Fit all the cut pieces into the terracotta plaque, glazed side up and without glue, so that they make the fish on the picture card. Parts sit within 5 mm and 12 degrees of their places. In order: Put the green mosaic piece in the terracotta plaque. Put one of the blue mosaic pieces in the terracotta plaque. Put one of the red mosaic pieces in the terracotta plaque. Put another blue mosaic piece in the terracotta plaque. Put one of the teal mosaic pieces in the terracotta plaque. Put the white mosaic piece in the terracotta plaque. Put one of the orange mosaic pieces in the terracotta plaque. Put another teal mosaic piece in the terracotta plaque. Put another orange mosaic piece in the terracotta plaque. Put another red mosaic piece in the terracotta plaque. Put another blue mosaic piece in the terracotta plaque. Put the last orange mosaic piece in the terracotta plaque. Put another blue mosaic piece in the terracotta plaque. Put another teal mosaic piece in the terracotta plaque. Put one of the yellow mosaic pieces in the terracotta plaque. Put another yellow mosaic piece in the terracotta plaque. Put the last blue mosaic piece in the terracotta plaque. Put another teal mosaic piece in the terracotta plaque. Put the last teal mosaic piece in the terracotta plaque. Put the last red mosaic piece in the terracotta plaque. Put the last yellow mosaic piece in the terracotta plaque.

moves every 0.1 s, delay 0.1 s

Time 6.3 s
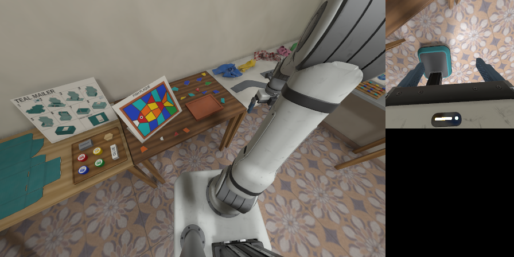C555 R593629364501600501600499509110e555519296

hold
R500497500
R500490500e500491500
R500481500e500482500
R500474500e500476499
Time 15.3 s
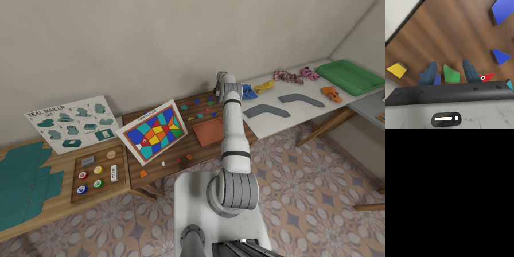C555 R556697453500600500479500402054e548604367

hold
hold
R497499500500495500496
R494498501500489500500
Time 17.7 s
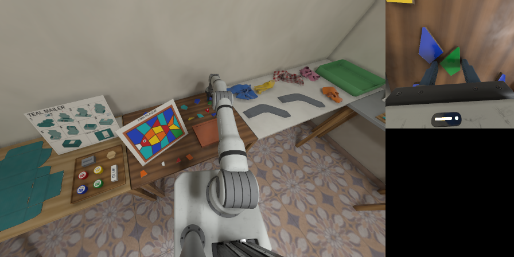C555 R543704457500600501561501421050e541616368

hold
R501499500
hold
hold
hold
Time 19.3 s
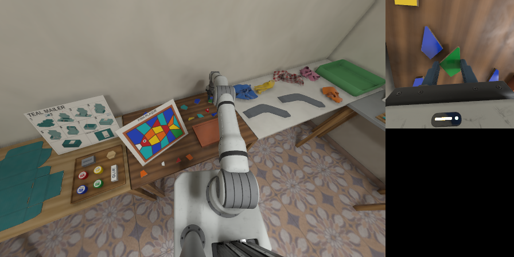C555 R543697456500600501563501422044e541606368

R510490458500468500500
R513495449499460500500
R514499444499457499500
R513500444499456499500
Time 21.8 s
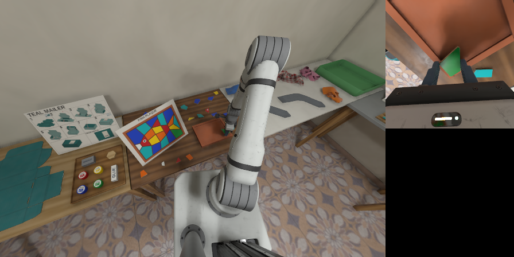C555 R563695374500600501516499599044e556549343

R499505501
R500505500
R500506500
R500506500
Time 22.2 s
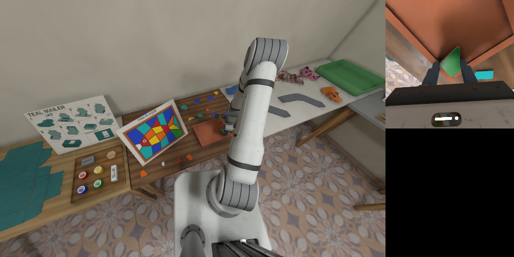C555 R563698374500600501518499598044e556551344

R500506500500500500510
R500503499500500500506
hold
hold
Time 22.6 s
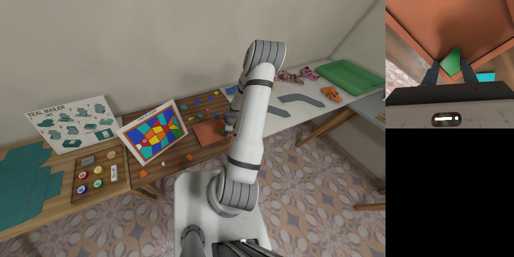C555 R563700374500600501518499598050e556552345

R500500500
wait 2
R500494501
R501487503500499500496
R502483511500497500500
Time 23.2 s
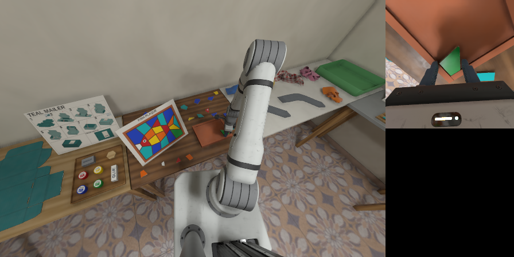C555 R563698374500600501518499598050e556552345

R504484520500494500500
R507490533500490500500
R510496543500487499500
R511500551501485498500
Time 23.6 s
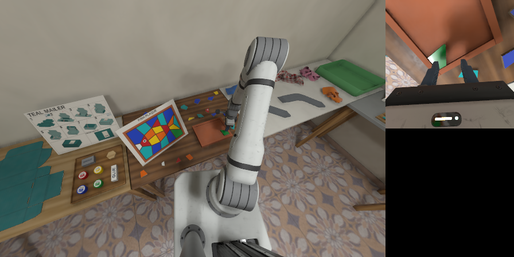C555 R565693384501600501507499600046e556550343

R512501556501484498500
R512500557501484498500
R512500556500484498500
R510505548500486499500
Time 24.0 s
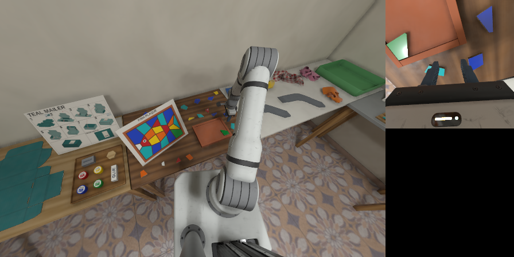C555 R570693409503600502482499598046e556561352

R508510539500488499500
R506511526501492500500
R503507516501495500500
R502503507
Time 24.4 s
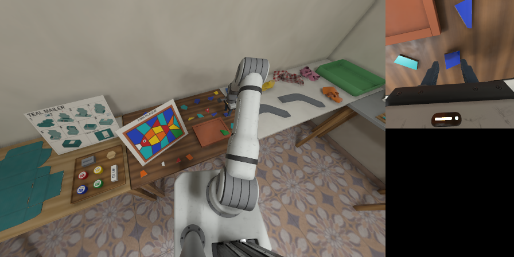C555 R573696420504600502471499596046e557570356

hold
R500500500
hold
hold
R501507500
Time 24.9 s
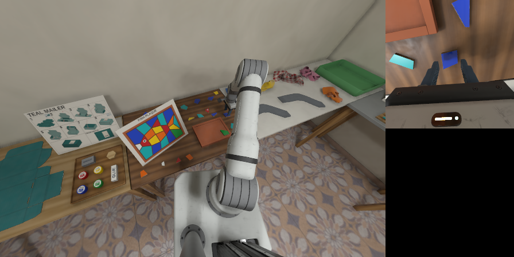C555 R573697422504600502470499595046e557572357

R501514500
R501518500
R500516500
R500511499
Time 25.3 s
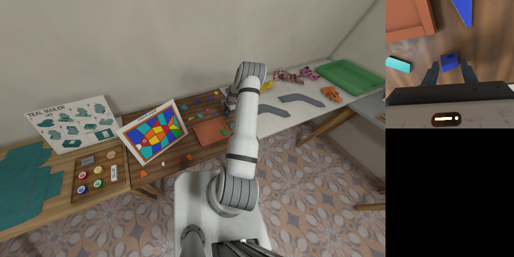C555 R573703422504600502470499595046e558576359

R500506500500500500489
hold
R499500500
hold
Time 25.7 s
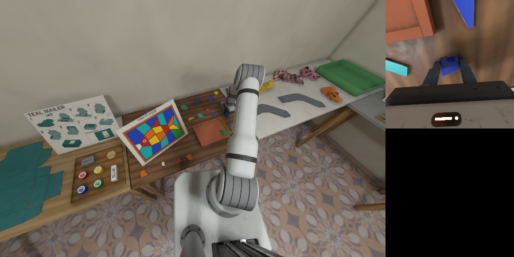C555 R573705422504600502470499595038e558577359

hold
hold
R500500499500500500496
hold
hold
R500500500
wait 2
R500492500
R500483500
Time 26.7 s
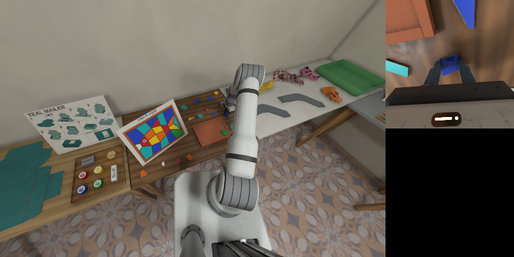C555 R573704422504600502470499595038e558576359

R499475498500502500500
R496474494500505500500
R491477487500512500500
R486483478500520500500
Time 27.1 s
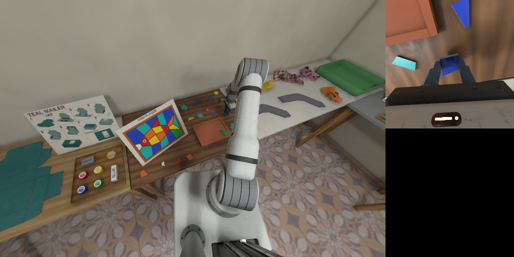C555 R572695420504600502474499597038e557570356

R479490467500530501500
R474496460500537501500
R472499456500540501500
R472500456499541501500
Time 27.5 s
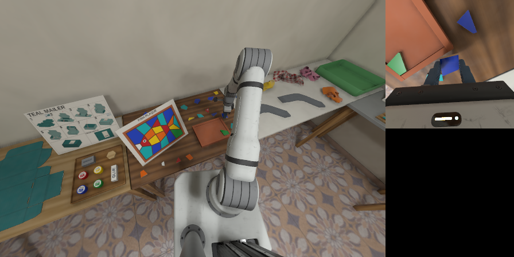C555 R563692407504600502517498598038e553560351

R472500456499541501500
R472500456499541501500
R472500456499541501500
R472499456499541501500
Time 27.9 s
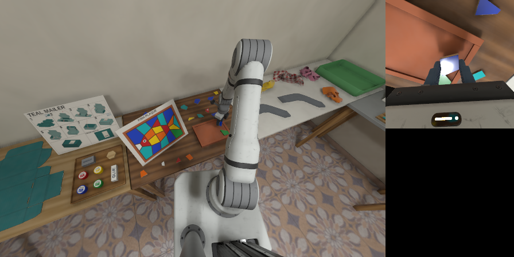C555 R552692389502600500568499573038e547552346

R472500456498540500500
R472500457498539500500
R476504463499535500500
R481507470500529500500
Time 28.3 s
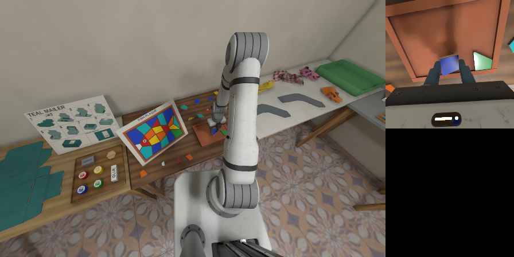C555 R540692370501600497598500521038e539546342

R487508479499520500500
R492505487499512500500
R497502494
hold
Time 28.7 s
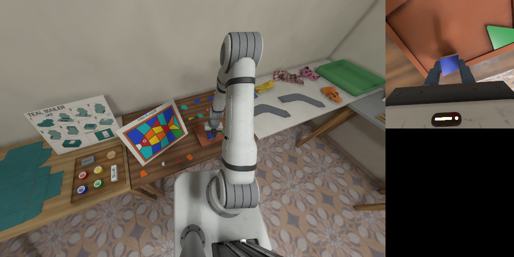C555 R536695364500600496600500501038e536546342

hold
R500500501
hold
R500501500
R499503500
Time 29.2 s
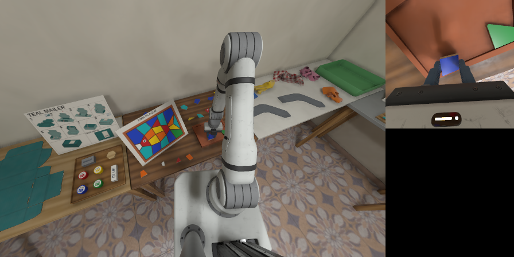C555 R536695364500600496600500501038e536546342

R499505500500501499500
R499506500
R499506500
R500506500
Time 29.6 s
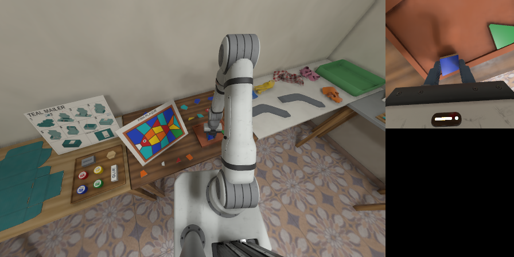C555 R536697364501600496600499500038e536548343

R500506500
R500506500
R500504500501500500510
R500502500501500500506
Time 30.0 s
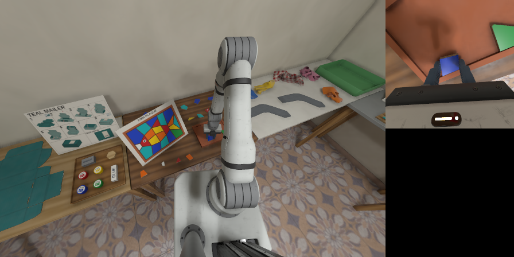C555 R535700364501600496600499500038e536550345

hold
hold
hold
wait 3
R499494499
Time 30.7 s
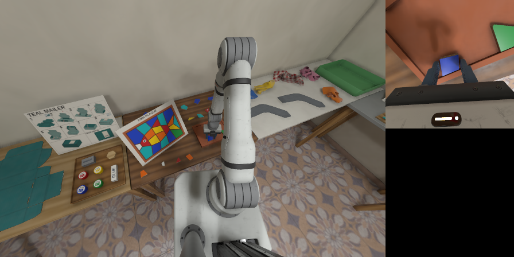C555 R535700364501600497600499500044e536550346

R497487498500500500493
R490483492500501500500
R482484486500503500500
R470490478500505500500
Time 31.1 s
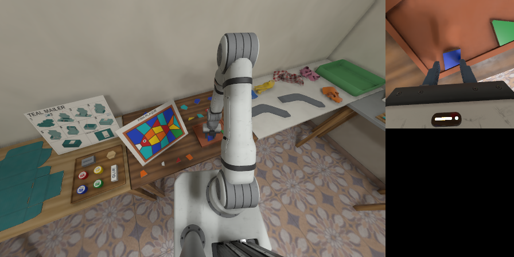C555 R532694361501600497600499498037e533545341

R461496472500506500500
R454499466501507500500
R451500463501507500500
R449499461501508500500
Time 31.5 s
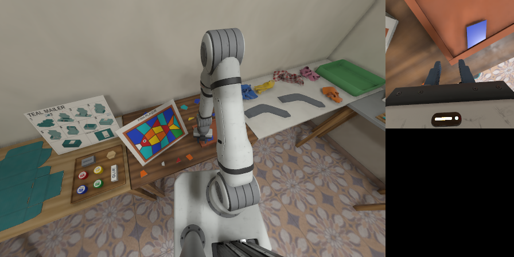C555 R517693350501600498600499490037e522543337

R448499462501508500500
R448499462501508500500
R450500464501507500500
R459502471501506500500
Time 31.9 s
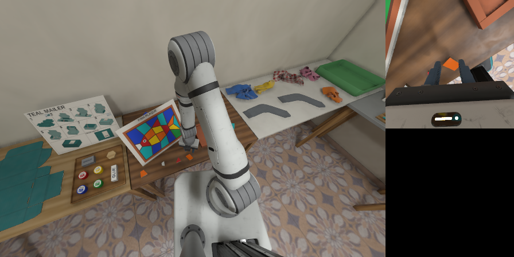C555 R494694332500600500598500478037e498542325

R468505479501505500500
R475507486500504501500
R481506490500503501500
R488504494
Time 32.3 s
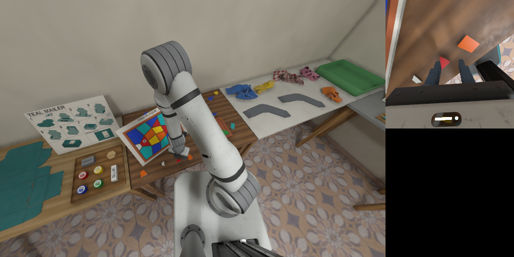C555 R483697325501600501596500473037e487545320

hold
hold
hold
hold
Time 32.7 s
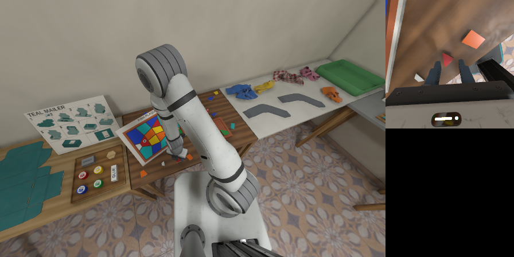C555 R482697324500600501596500472037e486546319

R500507501500500499500
R499515501
R498519500
R498517500
R500511500
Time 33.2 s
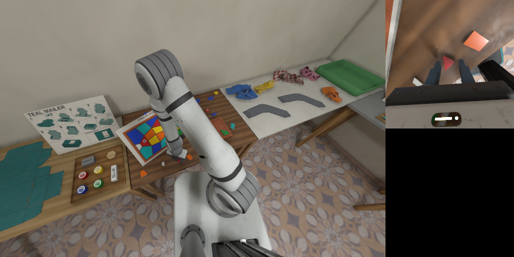C555 R481703324501600501596499472037e482552322

R500506500501500501485
hold
R500500498500500500500
R500500499
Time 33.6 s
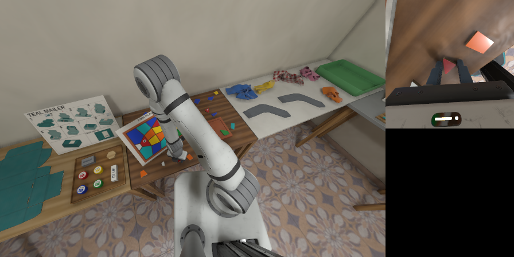C555 R481705324501600502596500472026e481553323

hold
hold
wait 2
R500492500
R501483500499500501500
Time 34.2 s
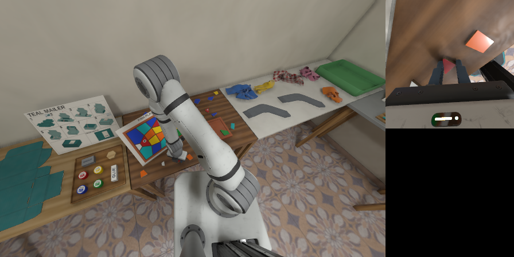C555 R481705324501600501596499472025e481554323

R502476502
R506475505499501501500
R513478515500503500500
R523483525500505500500
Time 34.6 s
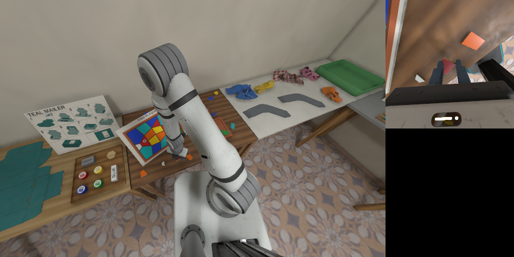C555 R484695327500600500596500471025e490544320

R533490538500506500500
R540496546500507500500
R544500550500508500500
R545500551500509500500
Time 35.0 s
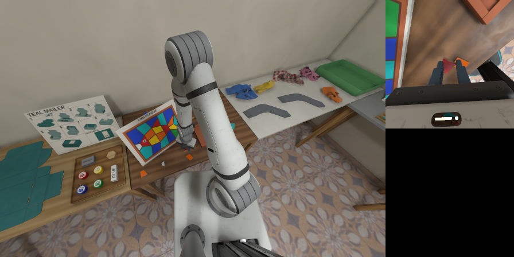C555 R499693344500600500592500462025e506542330

R544500551501509500500
R544500551501508499500
R545500551501508499500
R545500551500508499500
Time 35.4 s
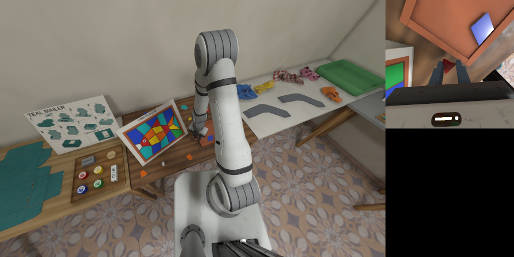C555 R514692362500600501588501452025e519544337

R545500551500509500500
R543501550500508500500
R538504543501507500500
R530508535501506499500
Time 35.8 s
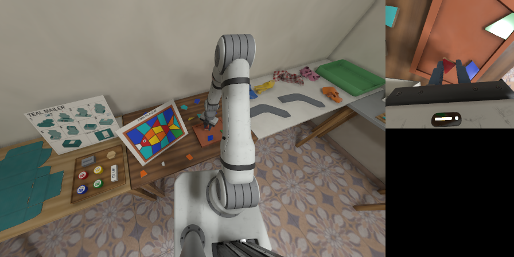C555 R532693382499600500582501442025e533548343

R520508523
R512506514500502500500
R506502507
hold
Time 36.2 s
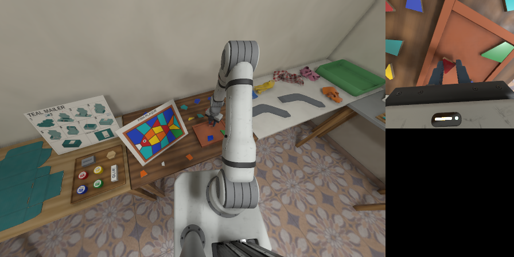C555 R540696391500600501579501438025e540554348

hold
hold
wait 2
R499502500
R499504500500501500500
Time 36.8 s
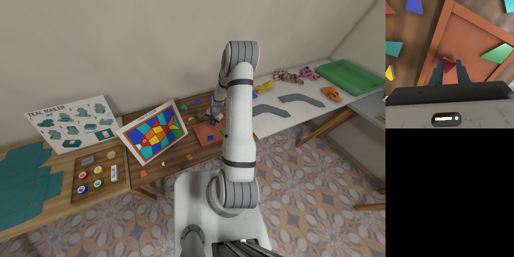C555 R540696391500600501579501438025e540554348

R499506500
R500506500
R500506500
R500506500
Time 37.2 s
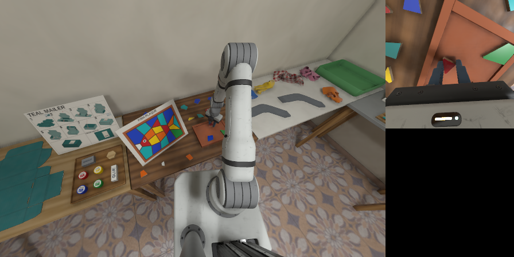C555 R540698391500600501578501438025e539555349

R500506500
R500505500500500500510
R500502500500500500506
hold
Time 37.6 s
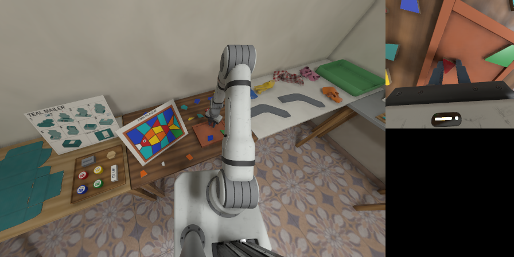C555 R540700391500600501578501438030e539557351

hold
hold
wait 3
R500494500500499500500
R501487502500497500527
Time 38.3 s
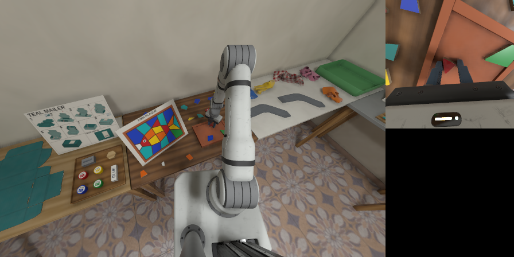C555 R540700391500600501578501438031e539557351

R502483507500492500500
R504485514500485500500
R506490523500475500500
R508494531500467500500
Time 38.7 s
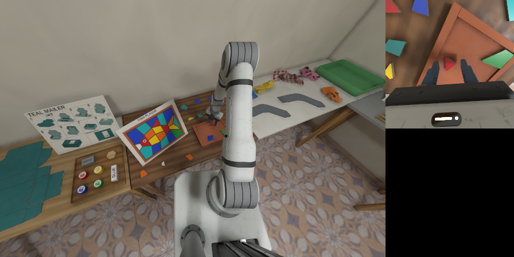C555 R541695394500600501585501447049e540554349

R509498536500461499500
R510500538501458499500
R511500539501457500500
R511500539500457500500
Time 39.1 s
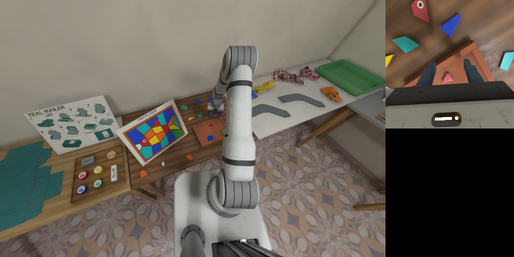C555 R544693407501600501600500496058e542559352

R510505534500462500500
R507510527500470500500
R505510518501480500500
R503507511501487500500
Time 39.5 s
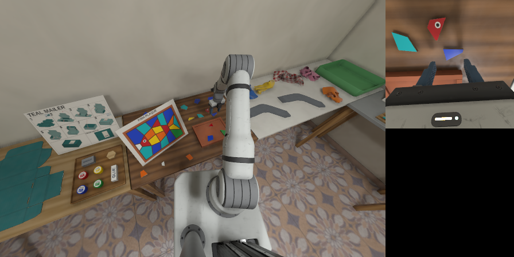C555 R548696422500600501587500550058e544570358

R501504505
hold
hold
R500499499
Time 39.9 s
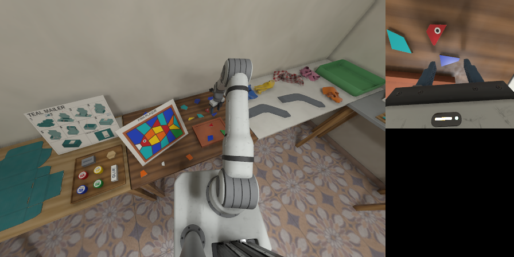C555 R549697424500600501583499556058e544572359

hold
R500503500
R500511501
R500516501
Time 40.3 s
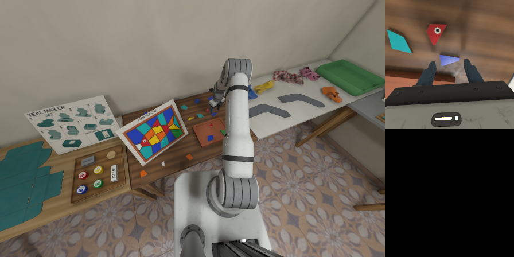C555 R549697424500600501583499556058e544572359

R501517500
R501513500
R500508499
R500503500500500500486
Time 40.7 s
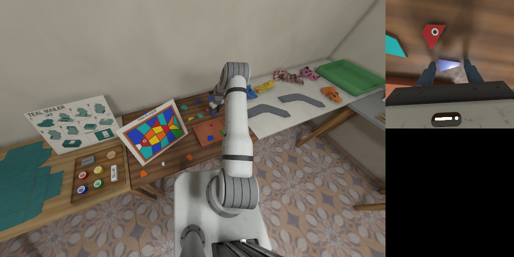C555 R549704424500600501583499556058e545577361

hold
R501500499
hold
hold
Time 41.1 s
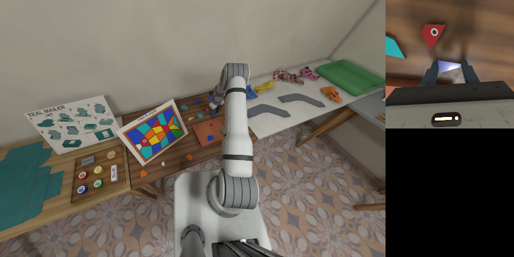C555 R549705424500600501583499556048e545577361

hold
R500500500500500500496
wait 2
R500492500
R500483499
R499475497
R497474493500499500500
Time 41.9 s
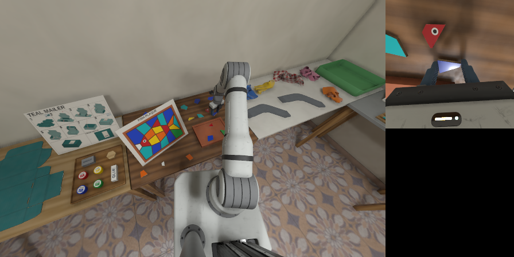C555 R549700424500600501583499556048e545573359

R491477484
R485483472500498500500
R479491459500498500500
R476497451499497500500
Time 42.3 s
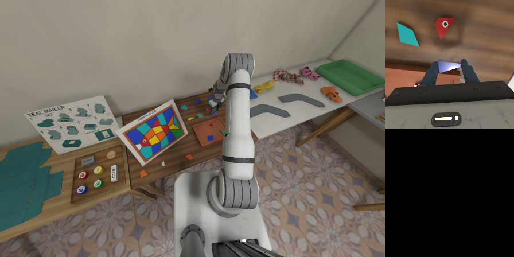C555 R546693418500600502582499557048e543564355

R477504453
R481507462499498500500
R487508474
R492505484500499500500
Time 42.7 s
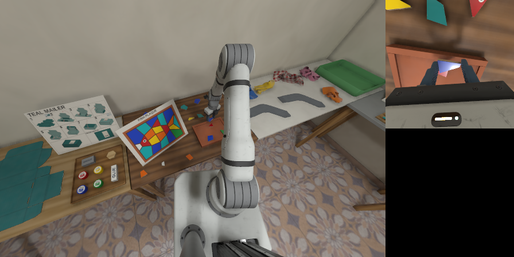C555 R537693400500600501580499560048e537556350

R497503493
hold
R500500500
hold
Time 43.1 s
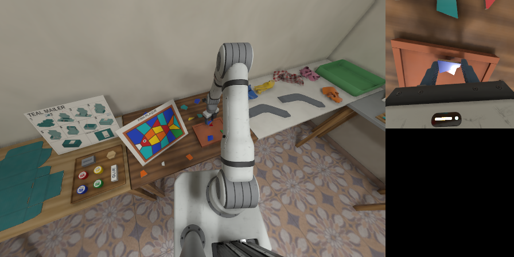C555 R535695396500600501580499561048e536555349

hold
R500501500
R500503500
R500505500
R500506500500501500500
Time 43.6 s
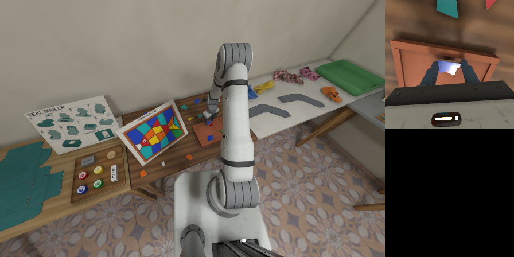C555 R535696396500600501580499561048e536556350

R500506500
R500506500
R500506500
R500505500500500500510
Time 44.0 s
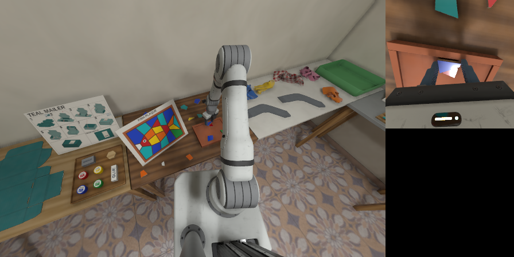C555 R535698396500600501580499560048e536558351

R500503500500500500506
hold
hold
hold
